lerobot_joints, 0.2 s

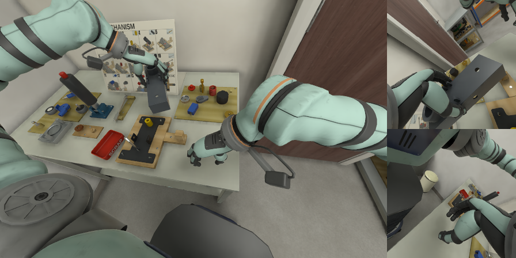R joints 90 32 -54 125 113 -85 27, 312 74 125, 0 0 -100, -29 96 0, 34, tips 13 16 105, 21 62 105, 6 63 106. L joints 63 104 -35 112 141 -71 -6, 486 314 184, 0 0 -100, -60 80 0, 49, tips 13 -9 105, 20 -71 105, 6 -71 105. Torso joints 135. Base. Head 23 42. Camera 211 35 441, 47 29 -83, 38 -92 -11
{"right_j1.pos": 90.0, "right_j2.pos": 32.2, "right_j3.pos": -54.1, "right_j4.pos": 125.3, "right_j5.pos": 112.7, "right_j6.pos": -84.9, "right_j7.pos": 26.6, "right_grip.pos": 42, "right_thumb_x.pos": 12.7, "right_thumb_y.pos": 15.6, "right_thumb_z.pos": 104.8, "right_index_x.pos": 20.5, "right_index_y.pos": 61.9, "right_index_z.pos": 105.5, "right_middle_x.pos": 5.6, "right_middle_y.pos": 62.5, "right_middle_z.pos": 105.9, "left_j1.pos": 63.1, "left_j2.pos": 103.9, "left_j3.pos": -35.0, "left_j4.pos": 112.2, "left_j5.pos": 141.3, "left_j6.pos": -70.7, "left_j7.pos": -5.9, "left_grip.pos": 61, "left_thumb_x.pos": 12.9, "left_thumb_y.pos": -8.7, "left_thumb_z.pos": 104.6, "left_index_x.pos": 19.6, "left_index_y.pos": -70.8, "left_index_z.pos": 105.4, "left_middle_x.pos": 5.6, "left_middle_y.pos": -70.8, "left_middle_z.pos": 105.3, "t1.pos": 135.0, "forward.pos": 0.0, "left.pos": 0.0, "turn_left.pos": 0.0, "pan.pos": 23.0, "tilt.pos": 42.0}

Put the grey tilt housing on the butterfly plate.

{"right_j1.pos": 90.0, "right_j2.pos": 32.3, "right_j3.pos": -54.1, "right_j4.pos": 125.4, "right_j5.pos": 112.7, "right_j6.pos": -84.9, "right_j7.pos": 26.6, "right_grip.pos": 42, "right_thumb_x.pos": 12.6, "right_thumb_y.pos": 15.5, "right_thumb_z.pos": 104.8, "right_index_x.pos": 20.5, "right_index_y.pos": 62.0, "right_index_z.pos": 105.5, "right_middle_x.pos": 5.6, "right_middle_y.pos": 62.6, "right_middle_z.pos": 105.8, "left_j1.pos": 56.6, "left_j2.pos": 115.4, "left_j3.pos": -36.3, "left_j4.pos": 115.4, "left_j5.pos": 157.2, "left_j6.pos": -67.3, "left_j7.pos": -27.9, "left_grip.pos": 43, "left_thumb_x.pos": 14.0, "left_thumb_y.pos": -30.9, "left_thumb_z.pos": 100.7, "left_index_x.pos": 18.7, "left_index_y.pos": -58.8, "left_index_z.pos": 104.4, "left_middle_x.pos": 5.3, "left_middle_y.pos": -58.9, "left_middle_z.pos": 103.3, "t1.pos": 135.1, "forward.pos": 0.1, "left.pos": -0.2, "turn_left.pos": 0.0, "pan.pos": 23.0, "tilt.pos": 42.0}
